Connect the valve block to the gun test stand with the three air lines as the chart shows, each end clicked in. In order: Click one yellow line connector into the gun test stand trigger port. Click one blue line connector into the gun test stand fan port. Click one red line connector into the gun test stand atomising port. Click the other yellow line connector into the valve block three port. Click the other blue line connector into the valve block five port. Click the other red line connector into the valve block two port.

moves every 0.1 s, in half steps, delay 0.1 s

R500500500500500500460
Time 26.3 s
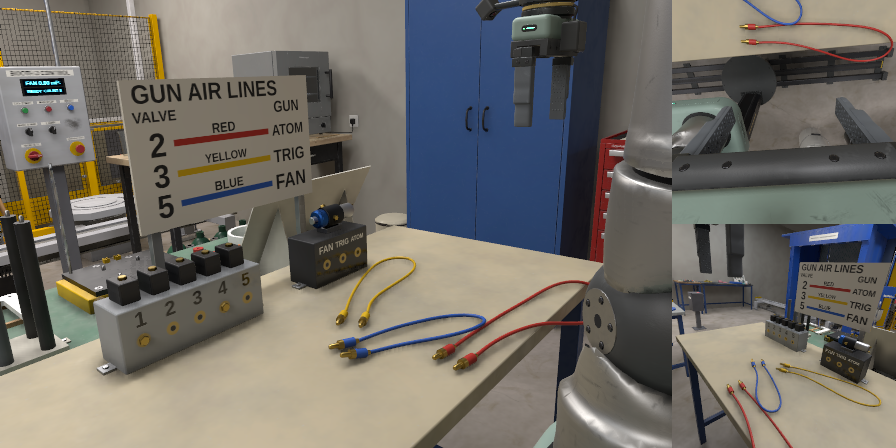C515 R568514426500600500566500575110e561448337

R493506503500498500460
R482516509500492500460
R465534520501482502460
R447550531503470503500
R433564538503458503500
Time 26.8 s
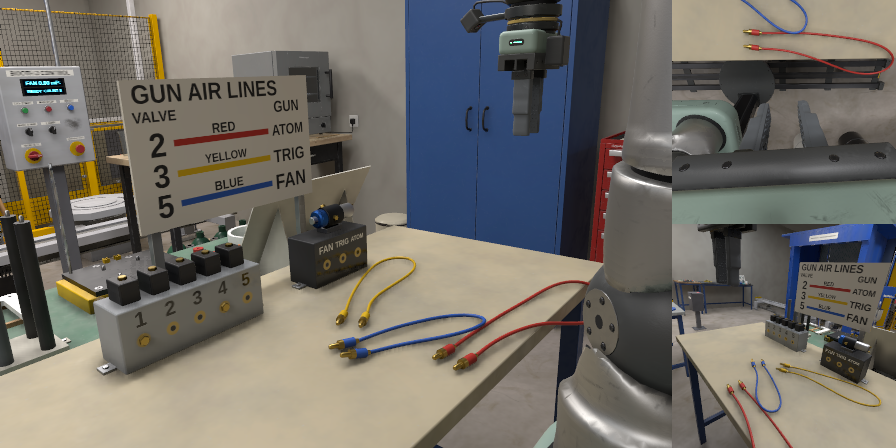C515 R563520430499600500559500581030e561448339

R424572542502448506500
R422574542502440506500
R423570540503436507500
R427566538503434507500
R431566537501434508500
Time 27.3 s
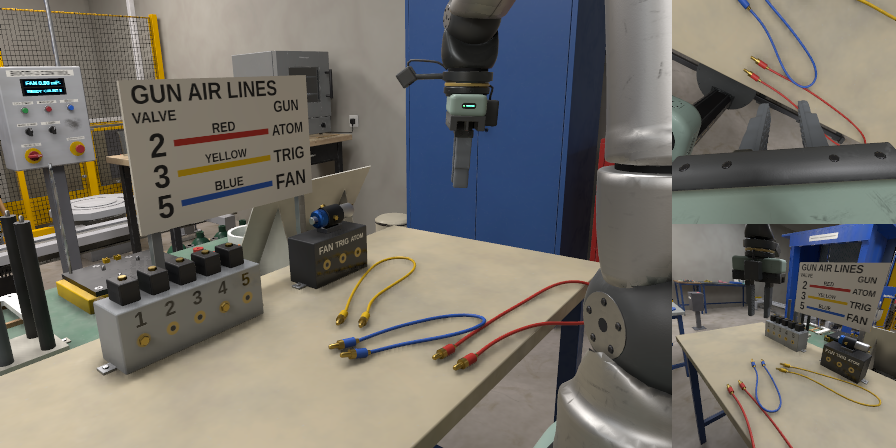C515 R540541441493600500502500600030e557450358

R432564534499436509500
R434562534498436507500
R434562534498436507500
R432564536498436507500
R432566536498436507500
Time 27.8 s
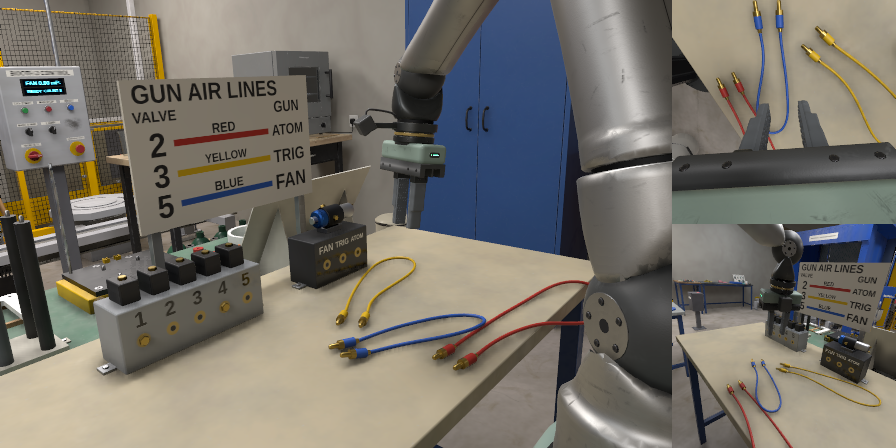C515 R521558451489599491443501583030e552458380

R428570536498436505500
R430576535495438504500
R434580534495444504500
R445576529497456503500
R459566522499468503500
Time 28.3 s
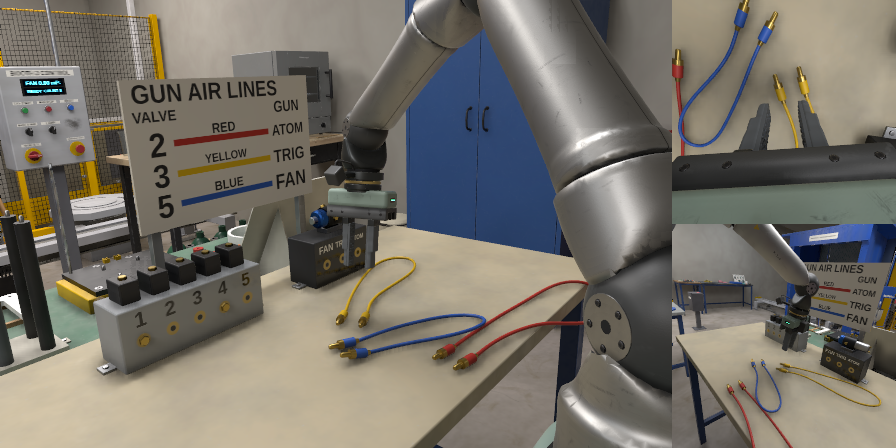C515 R504577459492598482410501544030e546472399

R473550514499478503500
R483536511501486502500
R491520505500494500500
R496506501500498500500
hold
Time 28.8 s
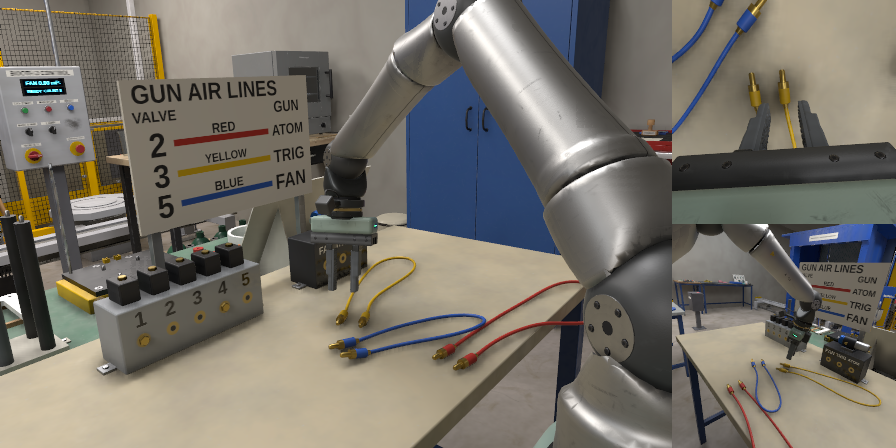C515 R499588462494598480404500529030e541482408

hold
R500504500
R499518498
R499534496500498500500
R498544494
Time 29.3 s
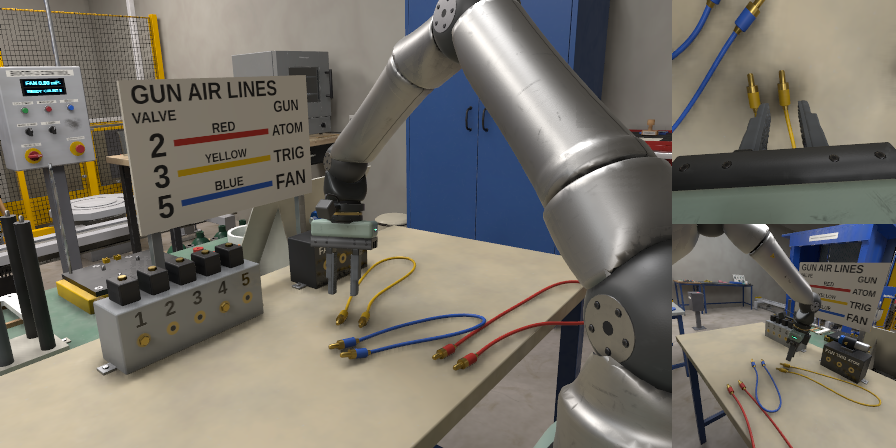C515 R499591462494598480404500529030e541484409

R497544493500498500500
R499536492
R500526494
hold
R500502500
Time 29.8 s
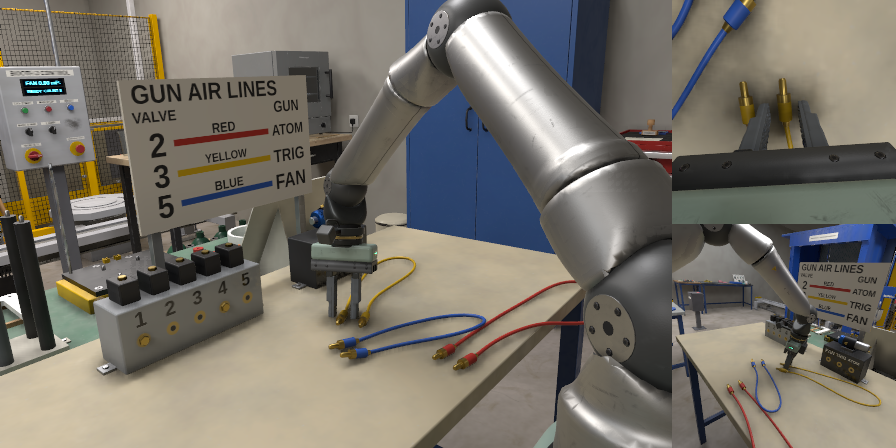C515 R498600460494598480404500528030e540487412

R500500500
hold
R500500500500500500470
hold
hold
hold
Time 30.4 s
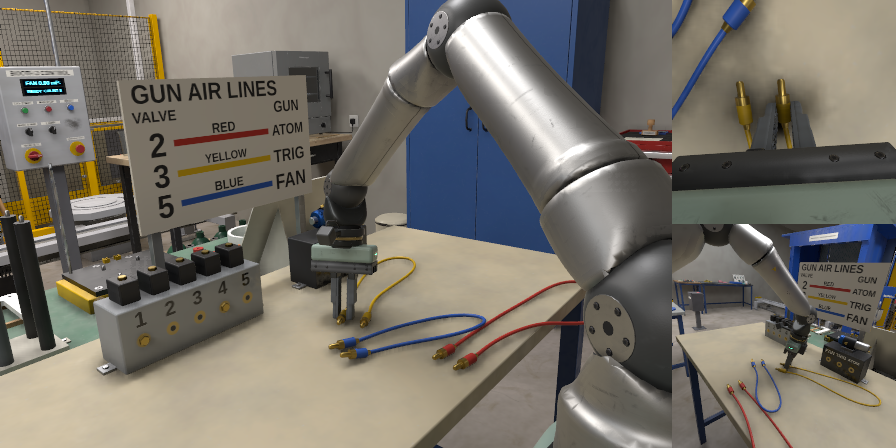C515 R498600460494598480404500528014e540487412

R501496502
R502484506
R504470509500502500500
R506460517500520500500
R510456526500540500500
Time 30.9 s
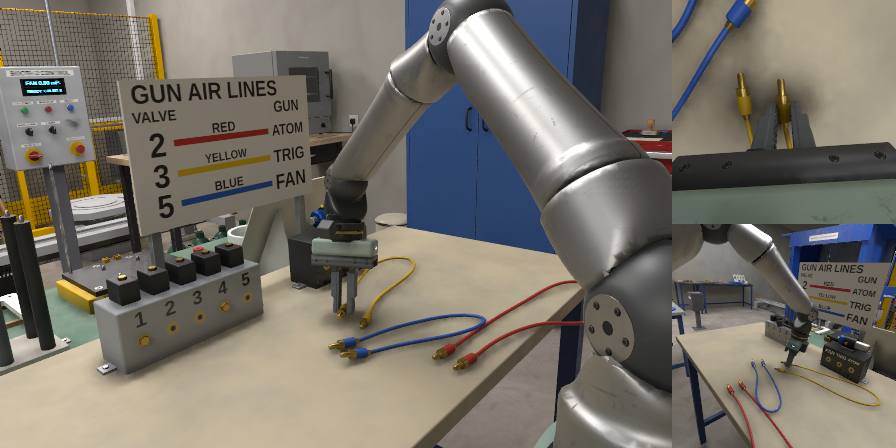C515 R499596461494598480404500528014e541486411

R513460536500552500500
R513470540500560500500
R513482540500564500500
R513488540500566500500
R513494540500564500500
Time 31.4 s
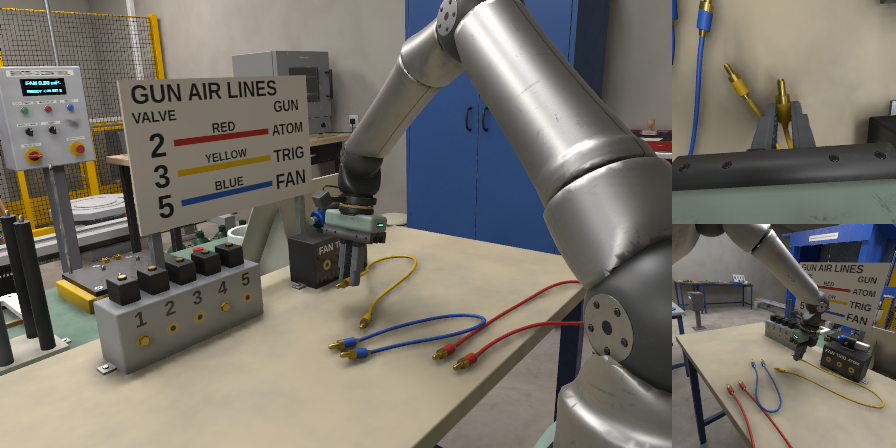C515 R502587472484598486434500575014e543483409

R512498538502564499500
R514500537502564499500
R514500537500564500500
R515500539500564500500
R516500541502564499500
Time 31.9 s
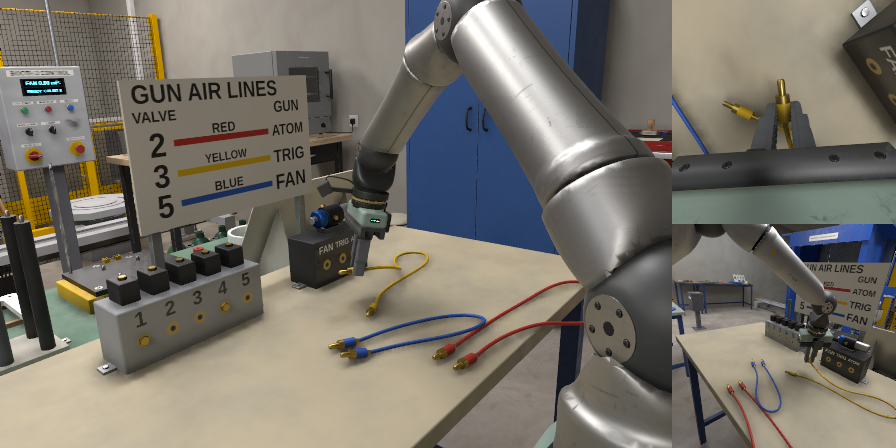C515 R506587483479598498490500600014e541484409

R516500541500564500500
R514502544500564500500
R513504546499562498500
R509506548500558500500
R504512545502548499500
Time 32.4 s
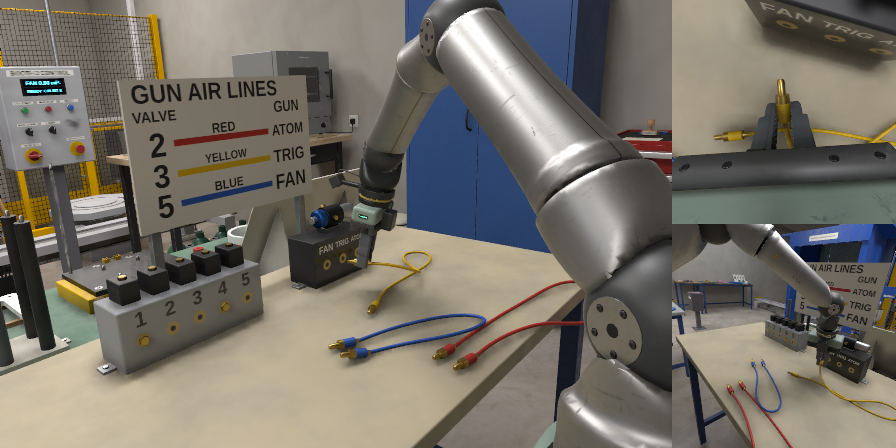C515 R509587493482598509544500590014e537487410

R498512541502538499500
R491514533500520500500
R490514523500506500500
R492508512
hold
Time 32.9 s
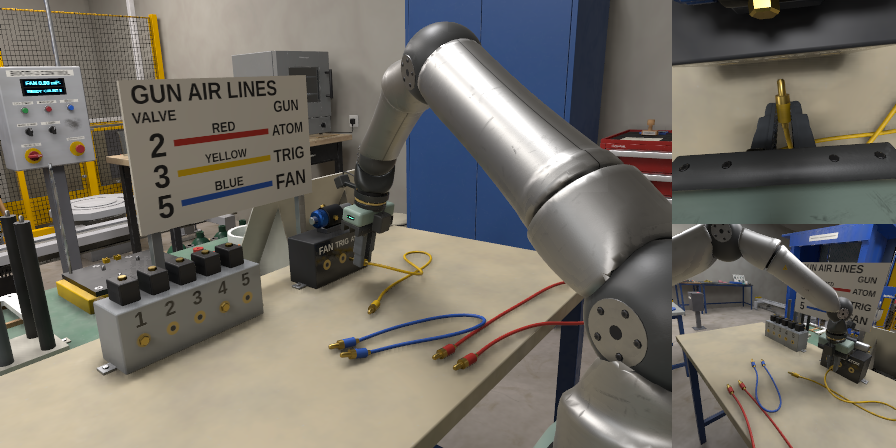C515 R509590503485598513567500574014e532495415

hold
hold
R495502504
R489504511499500498500
R488504513
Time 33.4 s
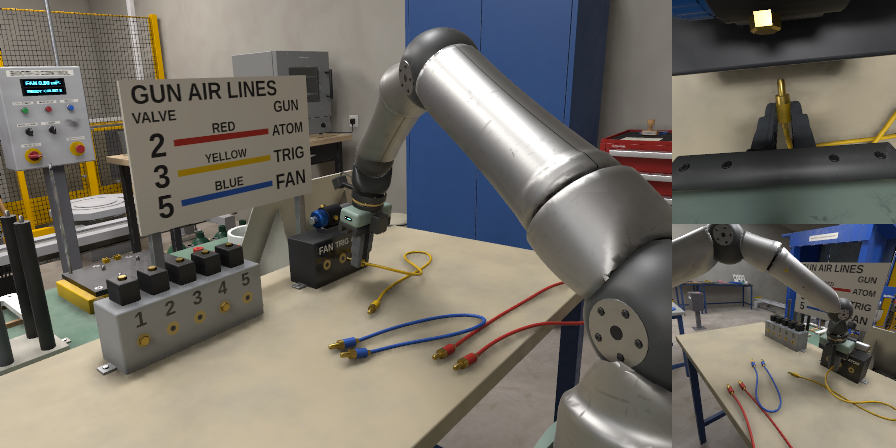C515 R507591505486598513567500574014e531497416

R489500511
R489498511
R487500511
R487500511
R486502514
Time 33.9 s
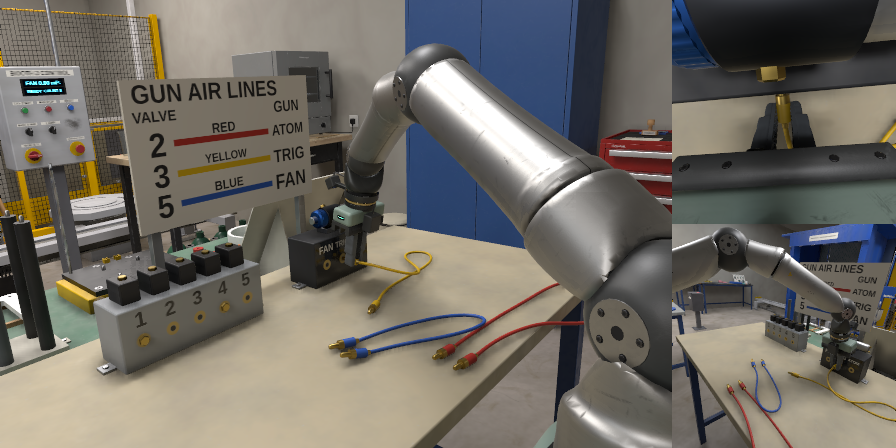C515 R504591507486598513567500574014e530500417

R484502515
R482502515
R484502515
hold
R497502503
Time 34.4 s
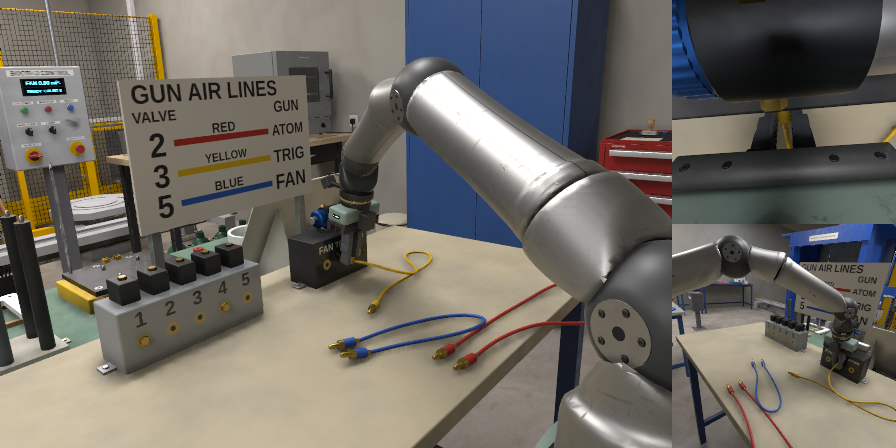C515 R502591509487598512567500574014e529504419

R503502497
R505502496
R505500496498500501500
hold
hold
